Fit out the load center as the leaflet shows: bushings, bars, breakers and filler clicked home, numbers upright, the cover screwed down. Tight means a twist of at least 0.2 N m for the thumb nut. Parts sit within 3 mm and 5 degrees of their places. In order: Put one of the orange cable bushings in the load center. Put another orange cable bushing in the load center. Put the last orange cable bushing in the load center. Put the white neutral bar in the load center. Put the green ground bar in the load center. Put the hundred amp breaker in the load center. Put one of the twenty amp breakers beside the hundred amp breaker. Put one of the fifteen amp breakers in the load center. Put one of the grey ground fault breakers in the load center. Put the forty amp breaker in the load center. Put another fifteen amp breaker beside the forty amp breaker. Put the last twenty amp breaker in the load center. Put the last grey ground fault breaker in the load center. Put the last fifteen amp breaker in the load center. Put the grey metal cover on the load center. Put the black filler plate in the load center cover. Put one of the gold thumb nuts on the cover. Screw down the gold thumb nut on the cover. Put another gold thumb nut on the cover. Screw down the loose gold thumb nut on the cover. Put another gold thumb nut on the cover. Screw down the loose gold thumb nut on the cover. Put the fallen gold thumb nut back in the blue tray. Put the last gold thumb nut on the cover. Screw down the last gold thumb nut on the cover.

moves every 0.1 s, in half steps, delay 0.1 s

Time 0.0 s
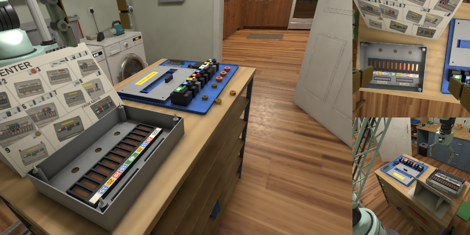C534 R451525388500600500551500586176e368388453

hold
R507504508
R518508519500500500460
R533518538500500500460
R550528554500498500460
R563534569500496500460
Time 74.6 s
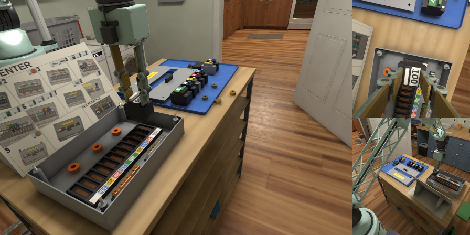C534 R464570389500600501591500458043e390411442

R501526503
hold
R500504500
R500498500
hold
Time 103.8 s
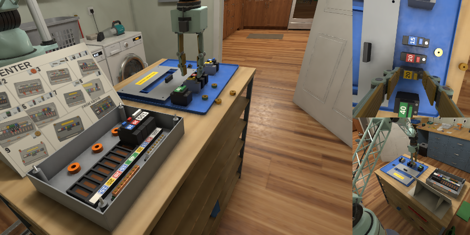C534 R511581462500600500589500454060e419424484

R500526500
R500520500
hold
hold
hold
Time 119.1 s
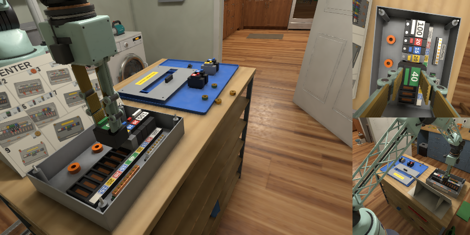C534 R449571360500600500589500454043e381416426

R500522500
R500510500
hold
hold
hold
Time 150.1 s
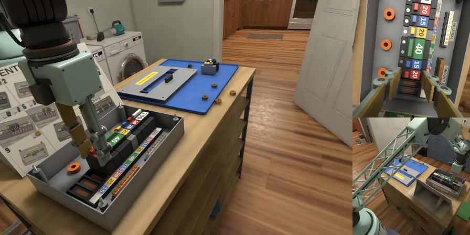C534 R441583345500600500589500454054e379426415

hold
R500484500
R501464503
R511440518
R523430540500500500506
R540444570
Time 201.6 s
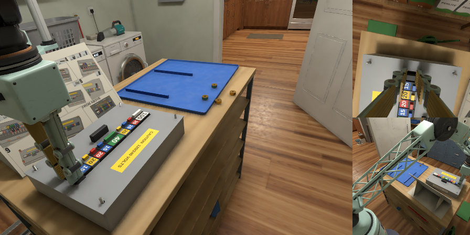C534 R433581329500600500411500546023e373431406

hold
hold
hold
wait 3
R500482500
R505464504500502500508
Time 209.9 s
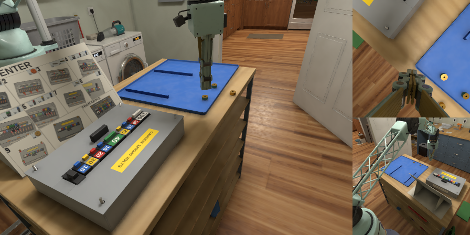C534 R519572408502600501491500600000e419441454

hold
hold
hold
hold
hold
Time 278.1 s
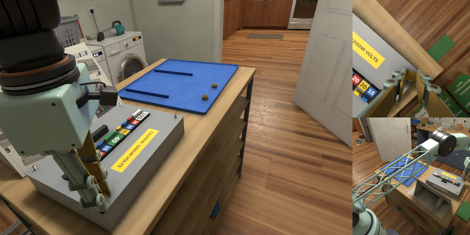C534 R455582312500600500506500400024e385458398

R500500500502574501500
R499500502500574500500
R499500502498572499500
R499500502500548500500
R500500500503520499500
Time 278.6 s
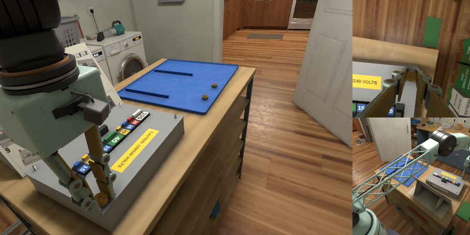C534 R455582312500600500446500416026e385457398

hold
hold
R502498501500502500518
hold
hold
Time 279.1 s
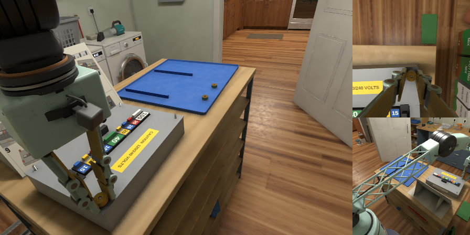C534 R455582312500600501439501421025e384458398

hold
R500498500
hold
hold
hold
R500484500
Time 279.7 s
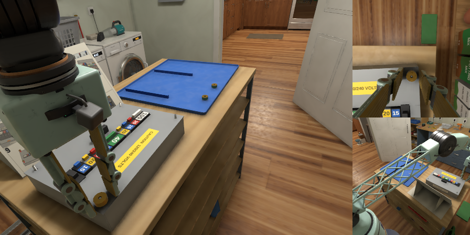C534 R455582312500600501438501421044e385458398

R503466504500496500500
R512446526500478500500
R526444554500458500500
R542458581500444500500
R550478596499438502500
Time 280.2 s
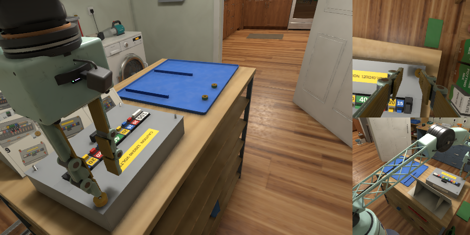C534 R459572319501600500455501411044e385450402

R553496604501436503500
R554498607501436503500
R552500606502436501500
R555502605502436501500
R553504604502436501500
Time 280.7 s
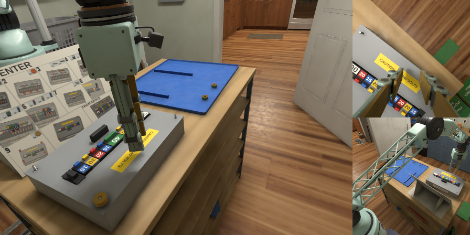C534 R473571346500600499511499401044e393438418

R555502605503436499500
R552504606503436499500
R553504604502436501500
R555504605502436501500
R555504605502436501500
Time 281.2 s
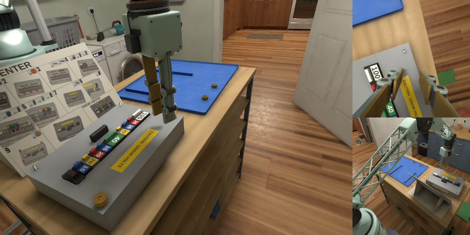C534 R487572373500600499564499423044e401432433

R553502604503436499500
R553504604503436499500
R552504606502438501500
R553504604502438501500
R555504605503436499500
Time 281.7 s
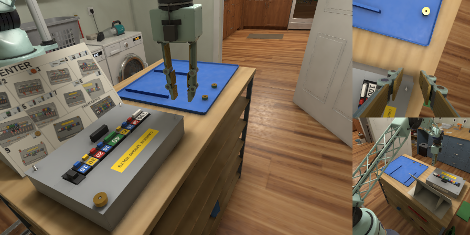C534 R501573399500600499595500470044e409430448

R553504604503436499500
R553508604503436499500
R553512604503436499500
R551522599503438499500
R547534593503440499500
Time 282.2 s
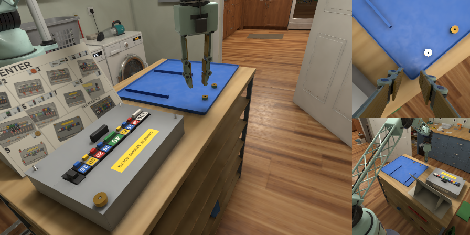C534 R515575426500600499596501528044e418432463

R539550578503444499500
R528562557501450498500
R516562532501460498500
R507554514501470498500
R504542502
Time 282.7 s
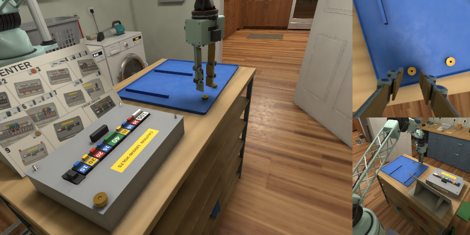C534 R522588442499600499574501567044e426441472

R500528500502496496500
hold
R498504499501500498500
hold
hold
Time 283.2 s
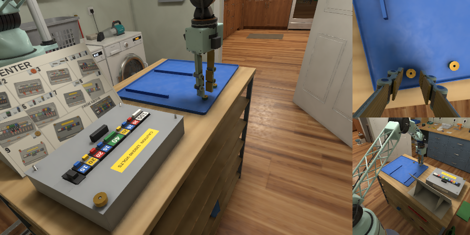C534 R522593442500600500571500570044e428444472

R501508498
R501516498
R500524500
R500522500
R500516500500500500500
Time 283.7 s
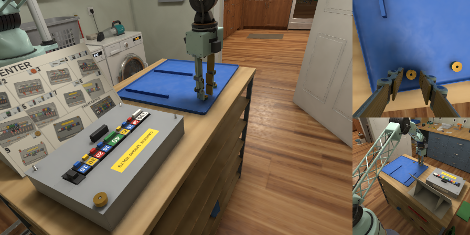C534 R522597441500600500571500570044e429446471

R500512500
R500508500
hold
hold
R498498499500500500460
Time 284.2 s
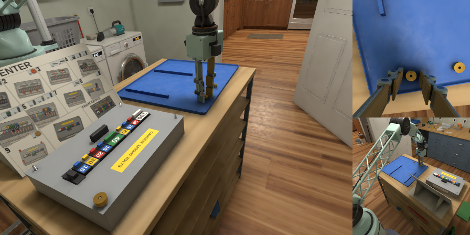C534 R522599441500600500571500570044e429448471

R500498500500500500460
R500500500500500500460
R500502500500500500463
hold
hold
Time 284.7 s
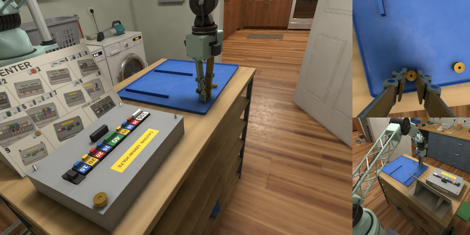C534 R522599441500600500571500570024e429448471

hold
hold
R500486500
R497468496500494500500
R489444482500474500500
R481434460500454500500
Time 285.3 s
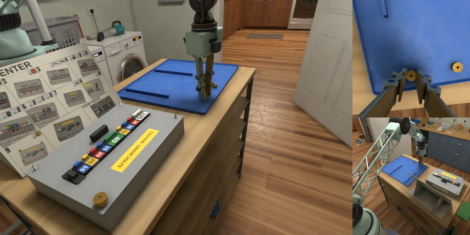C534 R522595441500600500569500572024e428446471

R469438439502442501500
R461444427501438503500
R457452418501436503500
R457454416499436502500
R457458416499436502500
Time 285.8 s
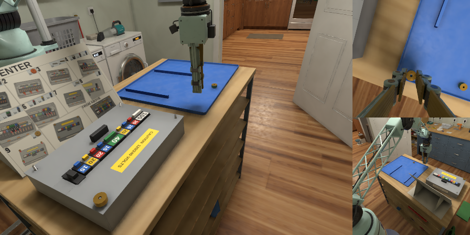C534 R513580424501600500523499597024e420435463

R456462415499436502500
R456460414499436502500
R456462414499436502500
R456466415499436502500
R457472418497440501500
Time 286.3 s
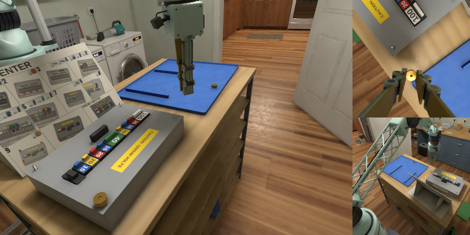C534 R502570402500600501465499594024e411429452

R461480422497446501500
R467490434497452501500
R475510453499462502500
R483524470499472502500
R493528486497484501500
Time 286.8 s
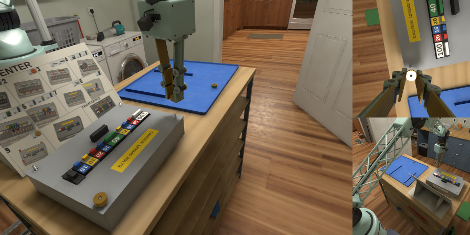C534 R493568386500600501429499571024e405429442

R499522497
R499512502498500499500
hold
R500500500
hold
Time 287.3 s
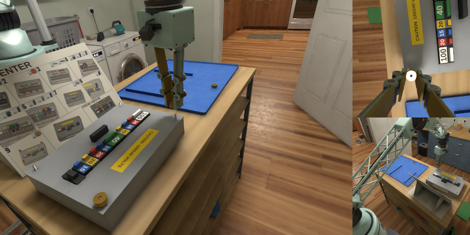C534 R492572385500600500426500567024e405431441

hold
R502506501
R503514499
R503524499
R503526499
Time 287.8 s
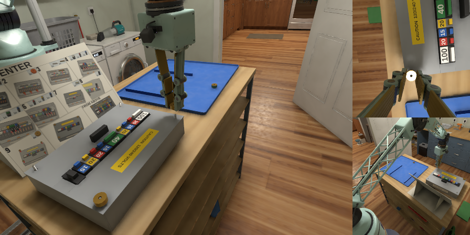C534 R493574385500600500426500568024e406432440

R500522500
R500518500
R500516500
R500516500
R500516500
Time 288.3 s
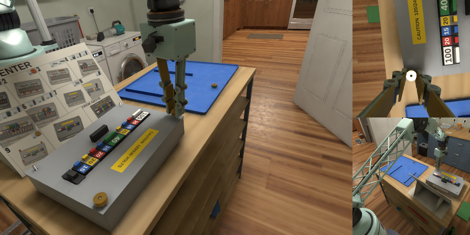C534 R493579384500600500426500568024e407435440

R500512500
hold
hold
hold
R500506500501504498500
R501506498501532498500
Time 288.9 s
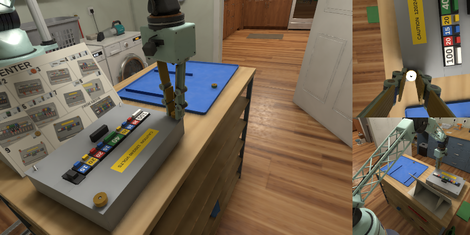C534 R493580384500600500426500568024e408435439

R501506498500562500500
R503506499500578500500
R503506499500580500500
R501504498501580498500
R501504498500580500500
